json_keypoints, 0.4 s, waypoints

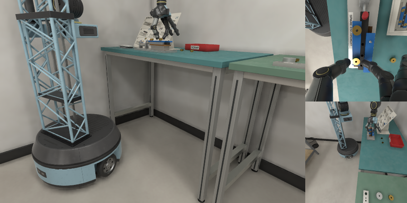R 351 -493 952, 0 0 -100, 93 -37 0, 30, tips 0 -28 176, 30 125 157, 0 25 178, -30 125 157. Base. Camera -734 -1065 951, 81 47 -35, 50 -86 1
{"arm": {"points": [351.2, -492.7, 1072.3, 328.0, -483.8, 952.2, 374.8, -502.3, 952.4], "thumb": [0.0, -28.1, 175.7], "index": [30.3, 124.5, 157.2], "middle": [0.0, 25.5, 178.2], "ring": [-30.3, 124.8, 156.6]}, "base": [0.0, 0.0, 0.000]}

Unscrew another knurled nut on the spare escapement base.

{"arm": {"points": [351.0, -493.2, 1062.7, 335.9, -473.4, 942.7, 366.4, -513.4, 942.8], "thumb": [0.0, -28.4, 175.7], "index": [30.3, 125.1, 157.6], "middle": [0.0, 25.3, 178.3], "ring": [-30.3, 125.5, 156.0]}, "base": [0.0, -0.1, 0.000]}
